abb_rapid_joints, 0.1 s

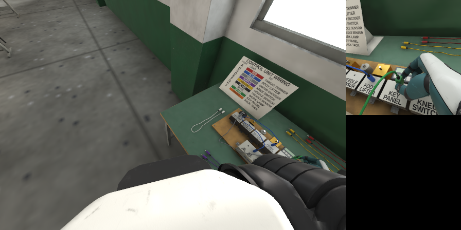R joints -57 54 50 41 42 102, 45 -720 104, 65 29 -70, 36 -93 -5, 4, tips 17 34 124, 15 60 126, 7 45 63, -10 43 56, -22 42 51. Torso joints 452. Base. Head -12 57. Camera 55 -22 781, 53 -11 -84, -21 -98 0
MoveAbsJ [-57.3,54.0,49.9,40.9,42.2,102.2], vmax, fine, tool0;
g_MoveTo 3.7;
Set_thumb [17.5,33.8,124.2];
Set_index [15.5,60.0,125.6];
Set_middle [6.6,45.0,62.6];
Set_ring [-10.0,42.9,55.8];
Set_little [-21.8,41.7,51.0];
Set_torso [452.0];
Set_base [0.0,0.0,0.0];
Set_head [-12.3,57.4];

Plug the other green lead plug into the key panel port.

MoveAbsJ [-56.4,53.6,51.5,42.5,41.6,97.7], vmax, fine, tool0;
g_MoveTo 0.0;
Set_thumb [17.2,43.1,121.7];
Set_index [17.0,50.4,122.5];
Set_middle [6.6,44.5,63.0];
Set_ring [-10.3,42.5,55.7];
Set_little [-21.2,41.0,51.1];
Set_base [-0.1,0.0,0.0];
